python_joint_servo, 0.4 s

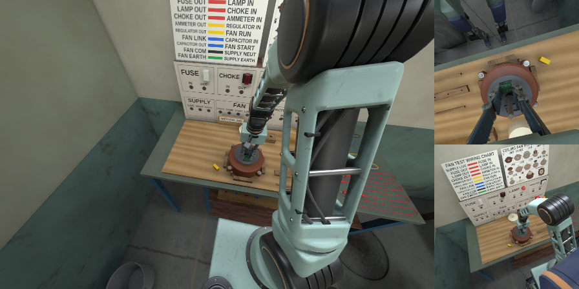R joints -31 22 -21 124 12 37 1, 409 82 147, 0 -1 -100, 0 100 -1, 25. Torso joints 452. Base. Camera -6 149 722, 61 12 -78, 19 -98 0
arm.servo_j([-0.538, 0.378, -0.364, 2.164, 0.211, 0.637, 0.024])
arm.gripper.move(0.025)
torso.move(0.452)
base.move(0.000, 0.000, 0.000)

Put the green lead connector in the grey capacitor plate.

arm.servo_j([-0.540, 0.378, -0.366, 2.163, 0.212, 0.637, 0.031])
arm.gripper.move(0.040)
